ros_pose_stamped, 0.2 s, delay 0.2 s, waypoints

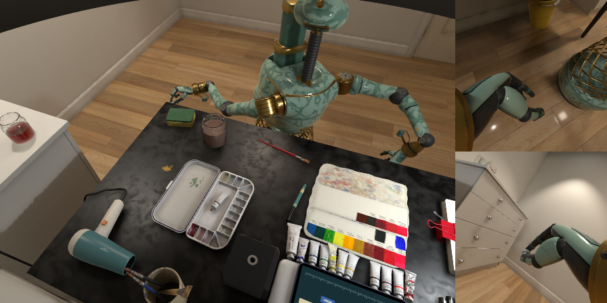R -326 -492 531, 4 -76 -64, -32 -62 72, 0, tips 13 30 104, 14 48 105, 5 37 57. L 348 268 455, -71 2 -71, -54 63 55, 17, tips 13 -19 104, 13 -60 106, 5 -36 63. Camera 816 -648 1475, -59 23 -77, 39 92 -2
right_pose: {position: {x: -0.3264, y: -0.4922, z: 0.5314}, orientation: {x: 0.896, y: -0.138, z: 0.088, w: 0.413}}
right_gripper: {position: 0.0000}
right_thumb: {thumb_x: 0.0134, thumb_y: 0.0298, thumb_z: 0.1044}
right_index: {index_x: 0.0139, index_y: 0.0475, index_z: 0.1055}
right_middle: {middle_x: 0.0055, middle_y: 0.0370, middle_z: 0.0569}
left_pose: {position: {x: 0.3483, y: 0.2680, z: 0.4554}, orientation: {x: 0.392, y: -0.837, z: -0.170, w: 0.343}}
left_gripper: {position: 0.0171}
left_thumb: {thumb_x: 0.0127, thumb_y: -0.0186, thumb_z: 0.1043}
left_index: {index_x: 0.0127, index_y: -0.0603, index_z: 0.1056}
left_middle: {middle_x: 0.0054, middle_y: -0.0364, middle_z: 0.0626}

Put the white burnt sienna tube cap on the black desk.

right_pose: {position: {x: -0.3264, y: -0.4919, z: 0.5738}, orientation: {x: 0.896, y: -0.138, z: 0.088, w: 0.413}}
right_thumb: {thumb_x: 0.0135, thumb_y: 0.0334, thumb_z: 0.1034}
right_index: {index_x: 0.0144, index_y: 0.0435, index_z: 0.1043}
right_middle: {middle_x: 0.0055, middle_y: 0.0378, middle_z: 0.0558}
left_pose: {position: {x: 0.3473, y: 0.2684, z: 0.4973}, orientation: {x: 0.394, y: -0.835, z: -0.169, w: 0.345}}
left_gripper: {position: 0.0181}
left_thumb: {thumb_x: 0.0125, thumb_y: -0.0184, thumb_z: 0.1043}
left_index: {index_x: 0.0124, index_y: -0.0603, index_z: 0.1057}
left_middle: {middle_x: 0.0054, middle_y: -0.0364, middle_z: 0.0627}
